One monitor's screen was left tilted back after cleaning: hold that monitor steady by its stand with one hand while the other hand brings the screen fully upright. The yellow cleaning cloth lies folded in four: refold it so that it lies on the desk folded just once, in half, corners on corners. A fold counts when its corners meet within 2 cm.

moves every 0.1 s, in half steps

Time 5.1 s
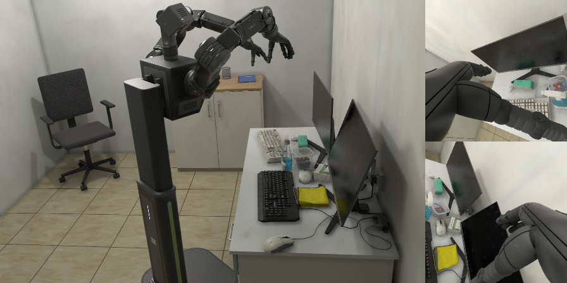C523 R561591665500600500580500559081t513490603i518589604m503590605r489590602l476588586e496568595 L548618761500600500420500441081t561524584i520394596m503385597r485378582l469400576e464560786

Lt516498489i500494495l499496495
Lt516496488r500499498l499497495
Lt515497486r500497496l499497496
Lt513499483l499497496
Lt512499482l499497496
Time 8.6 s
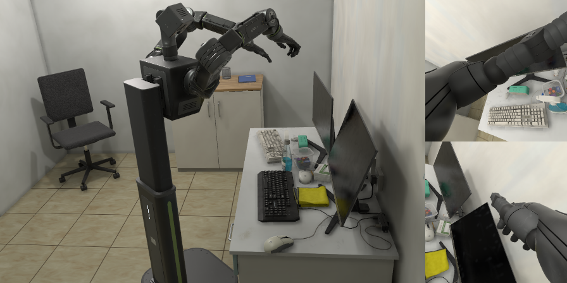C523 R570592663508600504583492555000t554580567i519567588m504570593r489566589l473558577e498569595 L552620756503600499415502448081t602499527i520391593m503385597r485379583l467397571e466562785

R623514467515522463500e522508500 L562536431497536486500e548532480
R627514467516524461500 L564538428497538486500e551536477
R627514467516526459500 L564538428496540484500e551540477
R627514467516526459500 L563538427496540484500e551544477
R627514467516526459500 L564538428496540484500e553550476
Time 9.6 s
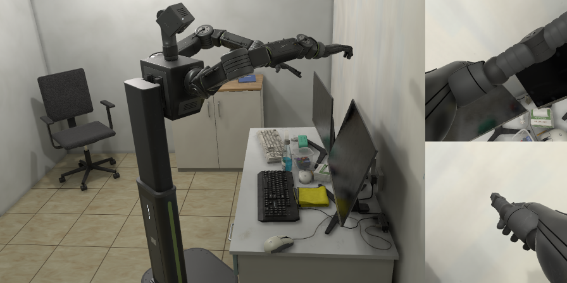C523 R623598650558581514578441519000t554580567i519567588m504570593r489566589l473558577e516577596 L580635727518598489402518498081t602499527i520390593m503385597r485379583l468397571e487583777

R630516468517526458500 L566538430496540484500e550620464
R626516470517526458500 L562536431496538484500e546618453
R612514473515524463500 L555534440496534484500e539604447
R595514478511522469500 L546528449497528486500e531580444
R570510482510518477500 L534522462495520489500
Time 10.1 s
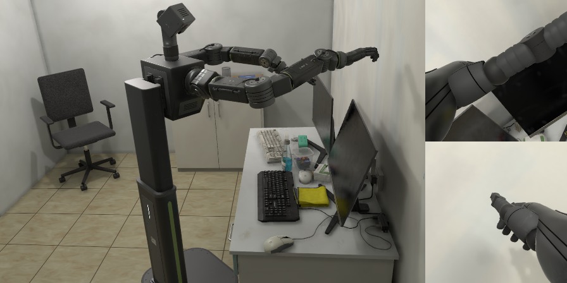C523 R647600645576564511564423501000t554580567i519567588m504570593r489566589l473558577e534604600 L592641715523596482406526520081t602499527i520390593m503385597r485379583l468397571e495603770

R551508488508512482500 L523516471497516493500
R527504493
R512500497501504493500
hold
hold
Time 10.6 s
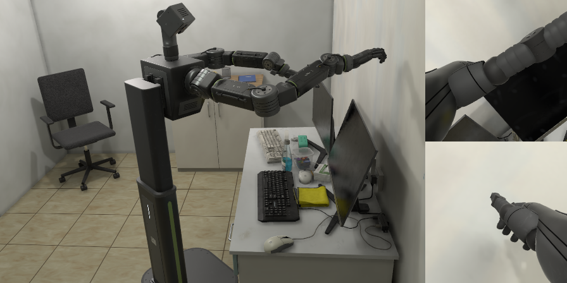C523 R653601644580559509559420496000t554580567i519567588m504570593r489566589l473558577e540613604 L595643712524595480407529525081t602499527i520390593m503385597r485379583l468397571e497608765

hold
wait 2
R494498500
R491496499
hold
R491496499
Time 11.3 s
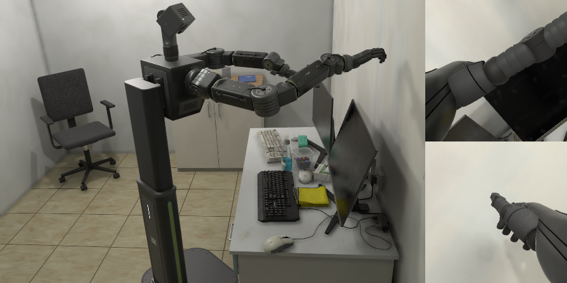C523 R653601644581559509559419496000t554580567i519567588m504570593r489566589l473558577e540613604 L595643712524595480407529525081t602499527i520390593m503385597r485378582l468397571e497608765

hold
R494496500
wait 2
L496498500
R494502500 L496502500
R494510500e503516503 L496510500e501514493
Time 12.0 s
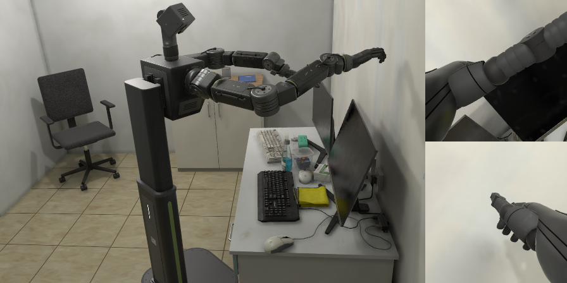C523 R652601644580559509559419496000t554580567i519567588m504570593r489566589l473558577e539613604 L595643712524595480407529525081t602499527i520390593m503385597r485378582l468397571e497608765

R494522500e503528503 L496522502e502526495
R496534500e503542503 L496534502e502538495
R496546500e503548501 L496546502e502548495
R496558500e501554502 L496558500e502558495
R494560500e500554500 L496560500e502560495
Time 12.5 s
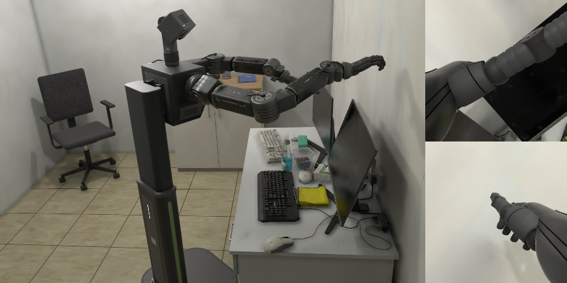C523 R652609644580559509559419496000t554580567i519567588m504570593r489566589l473558577e539619604 L595652712524595480407529525081t602499527i520390593m503385597r485378582l468397571e497615765

R494554500e501554502 L496554500e500556494
R494548500e503550501 L494548500e502550495
R494546500e503554503 L494544500e500550496
R496550500e503558503 L494552502e500556496
R496552500e503562503 L496552502e502558495
